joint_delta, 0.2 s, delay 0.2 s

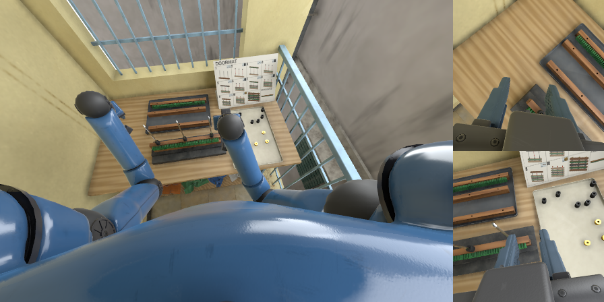R joints -33 10 134 -22 -102 18, 497 -40 334, 71 2 -70, 3 -100 0, 32. L joints 19 21 123 -12 -111 13, 533 422 338, 44 37 -82, 64 -77 0, 52. Torso joints 704. Base. Camera 87 -8 849, 44 -4 -89, -10 -100 0

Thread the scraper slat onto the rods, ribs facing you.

R503501500505498500500 L498500502498498500500 B560545399
